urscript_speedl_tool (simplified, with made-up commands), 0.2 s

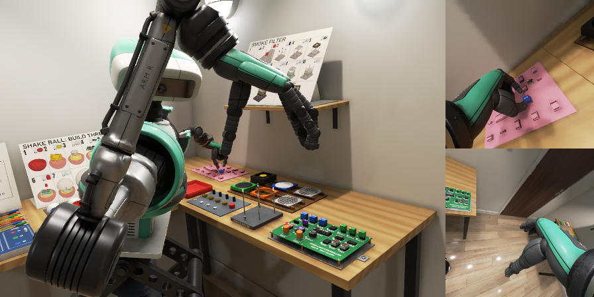R 54 102 472, 0 100 -1, 100 0 6, 96, tips 15 -12 123, 21 106 124, 4 106 125, -13 107 122, -28 104 102. L -46 434 1595, 5 100 3, -83 6 -56, 11, tips 15 -29 124, 15 -65 125, 6 -44 74, -10 -41 66, -22 -39 60. Base. Camera 486, -2 21 98, 100 9 0

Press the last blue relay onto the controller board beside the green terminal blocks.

right: speedl(in_tool([0.000, 0.000, 0.000, 0.00, 0.00, 0.00]), a=5)
right: rq_move(0)
right: set_thumb([0.000, 0.000, 0.000])
right: set_index([0.000, 0.000, 0.000])
right: set_middle([0.000, 0.000, 0.000])
right: set_ring([0.000, 0.000, 0.000])
right: set_little([0.000, 0.000, 0.000])
left: speedl(in_tool([-0.001, 0.002, 0.006, 0.00, 0.00, 0.00]), a=5)
left: rq_move(226)
left: set_thumb([0.000, 0.000, 0.000])
left: set_index([0.000, 0.000, 0.000])
left: set_middle([0.000, 0.000, 0.000])
left: set_ring([0.000, 0.000, 0.000])
left: set_little([0.000, 0.000, 0.000])
set_base([0.000, 0.000, 0.00])
